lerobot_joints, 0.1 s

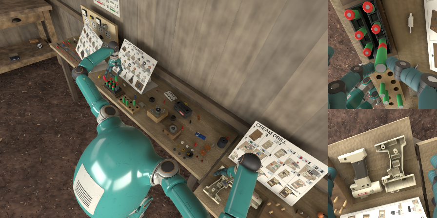R joints 119 138 -60 121 122 -112 -56, 257 -466 223, 0 0 -100, 27 96 0, 126, tips 0 -75 146, 12 74 147, -12 74 147. L joints 106 115 -69 82 -74 101 -27, 412 591 161, -1 -1 -100, 92 -39 0, 41, tips 0 13 145, 12 -74 147, -12 -16 147. Torso joints 356. Base. Camera -263 -408 1075, 55 41 -73, 68 -72 11
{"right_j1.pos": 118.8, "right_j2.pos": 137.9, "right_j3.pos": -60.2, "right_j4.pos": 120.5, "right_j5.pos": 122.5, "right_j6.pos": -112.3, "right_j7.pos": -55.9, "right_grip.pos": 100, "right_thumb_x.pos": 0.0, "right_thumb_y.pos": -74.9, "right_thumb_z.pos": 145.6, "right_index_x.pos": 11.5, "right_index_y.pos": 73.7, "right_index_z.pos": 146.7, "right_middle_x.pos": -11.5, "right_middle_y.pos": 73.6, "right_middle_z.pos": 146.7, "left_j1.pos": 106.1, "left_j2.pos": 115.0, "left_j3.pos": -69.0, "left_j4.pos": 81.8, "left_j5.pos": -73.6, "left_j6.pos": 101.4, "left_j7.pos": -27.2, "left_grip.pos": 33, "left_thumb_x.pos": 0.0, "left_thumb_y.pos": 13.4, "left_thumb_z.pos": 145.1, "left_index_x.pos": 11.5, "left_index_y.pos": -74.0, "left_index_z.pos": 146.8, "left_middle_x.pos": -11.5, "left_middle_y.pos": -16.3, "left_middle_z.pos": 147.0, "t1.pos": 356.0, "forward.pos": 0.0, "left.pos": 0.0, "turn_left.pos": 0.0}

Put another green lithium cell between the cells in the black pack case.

{"right_j1.pos": 118.8, "right_j2.pos": 137.9, "right_j3.pos": -60.3, "right_j4.pos": 120.5, "right_j5.pos": 122.5, "right_j6.pos": -112.3, "right_j7.pos": -56.0, "right_grip.pos": 100, "right_thumb_x.pos": 0.0, "right_thumb_y.pos": -74.9, "right_thumb_z.pos": 145.6, "right_index_x.pos": 11.5, "right_index_y.pos": 73.6, "right_index_z.pos": 146.8, "right_middle_x.pos": -11.5, "right_middle_y.pos": 73.6, "right_middle_z.pos": 146.8, "left_j1.pos": 104.4, "left_j2.pos": 115.0, "left_j3.pos": -70.2, "left_j4.pos": 79.3, "left_j5.pos": -74.0, "left_j6.pos": 98.9, "left_j7.pos": -30.5, "left_grip.pos": 21, "left_thumb_x.pos": 0.0, "left_thumb_y.pos": 11.1, "left_thumb_z.pos": 144.1, "left_index_x.pos": 11.5, "left_index_y.pos": -73.9, "left_index_z.pos": 146.8, "left_middle_x.pos": -11.5, "left_middle_y.pos": -12.7, "left_middle_z.pos": 145.9, "t1.pos": 356.0, "forward.pos": 0.0, "left.pos": 0.0, "turn_left.pos": 0.0}
